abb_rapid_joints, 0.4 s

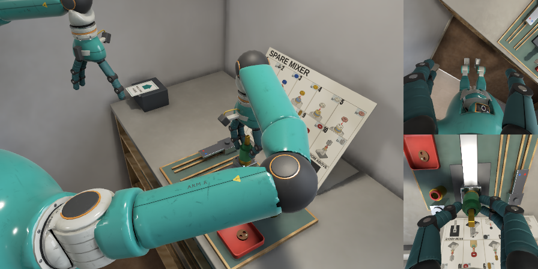R joints 113 90 -70 98 104 -98 -21, 508 -356 160, 1 -1 -100, 55 84 0, 31, tips 0 -24 146, 12 23 146, -12 24 147. L joints 150 55 -84 96 -55 97 -15, 436 49 281, 0 0 -100, 0 -100 0, 126, tips 0 75 145, 12 -74 147, -12 -74 147. Torso joints 368. Base. Camera -107 -548 714, 69 37 -62, 45 -89 -3
T_ROB_R: MoveAbsJ [113.4,90.1,-69.8,98.1,103.9,-98.1,-20.8], vmax, fine, tool0;
T_ROB_R: g_MoveTo 30.6;
T_ROB_R: Set_thumb [0.0,-24.4,145.7];
T_ROB_R: Set_index [11.5,22.8,146.5];
T_ROB_R: Set_middle [-11.5,23.8,146.9];
T_ROB_L: MoveAbsJ [150.1,54.7,-84.4,96.2,-54.9,96.6,-15.0], vmax, fine, tool0;
T_ROB_L: g_MoveTo 126.1;
T_ROB_L: Set_thumb [0.0,75.1,145.4];
T_ROB_L: Set_index [11.5,-74.0,146.6];
T_ROB_L: Set_middle [-11.5,-74.0,146.6];
Set_torso [368.2];
Set_base [0.0,0.0,0.0];

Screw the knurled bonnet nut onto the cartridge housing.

T_ROB_R: g_MoveTo 42.3;
T_ROB_R: Set_thumb [0.0,-30.4,145.7];
T_ROB_R: Set_index [11.5,29.2,146.5];
T_ROB_R: Set_middle [-11.5,28.3,146.9];
Set_base [-0.1,0.1,0.0];
